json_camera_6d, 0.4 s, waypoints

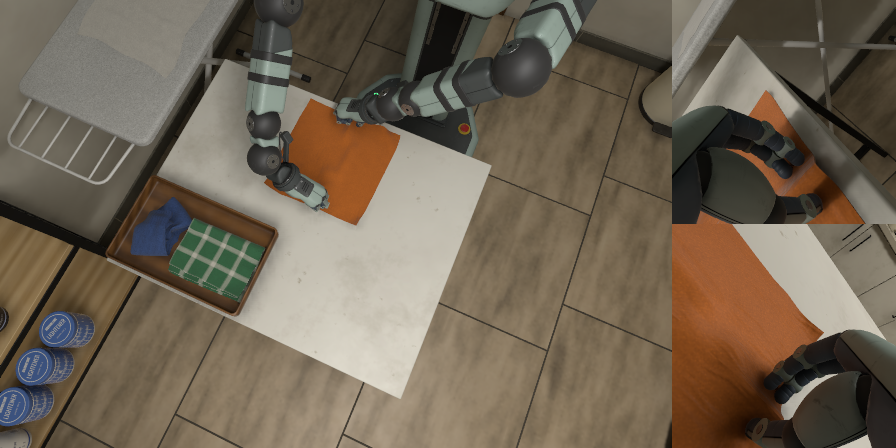R -53 -59 1108, 1 27 96, 90 41 -12, 22, tips 12 19 105, 20 54 105, 5 53 105, -8 34 56. L 38 -262 1163, 0 25 97, 90 42 -11, 23, tips 13 -19 104, 20 -54 106, 5 -54 105, -8 -34 55. Base. Camera 1065, -1 -27 -96
{"right": {"position": [-0.053, -0.059, 1.108], "rotation": [0.426, -0.873, 0.238, 0.905, 0.409, -0.119], "gripper": 0.022, "thumb": [0.012, 0.019, 0.105], "index": [0.020, 0.054, 0.105], "middle": [0.005, 0.053, 0.105], "ring": [-0.008, 0.034, 0.056]}, "left": {"position": [0.038, -0.262, 1.163], "rotation": [0.431, -0.873, 0.230, 0.902, 0.418, -0.106], "gripper": 0.023, "thumb": [0.013, -0.019, 0.104], "index": [0.020, -0.054, 0.106], "middle": [0.005, -0.054, 0.105], "ring": [-0.008, -0.034, 0.055]}, "base": [0.000, 0.000, 0.000]}

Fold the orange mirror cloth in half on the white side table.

{"right": {"position": [-0.053, -0.059, 1.113], "rotation": [0.426, -0.874, 0.233, 0.905, 0.408, -0.123], "gripper": 0.013, "thumb": [0.013, 0.020, 0.104], "index": [0.020, 0.045, 0.105], "middle": [0.005, 0.045, 0.105], "ring": [-0.008, 0.034, 0.056]}, "left": {"position": [0.039, -0.260, 1.168], "rotation": [0.431, -0.873, 0.229, 0.903, 0.418, -0.105], "gripper": 0.007, "thumb": [0.013, -0.026, 0.105], "index": [0.020, -0.045, 0.106], "middle": [0.005, -0.046, 0.105], "ring": [-0.008, -0.034, 0.055]}, "base": [0.000, 0.000, 0.000]}
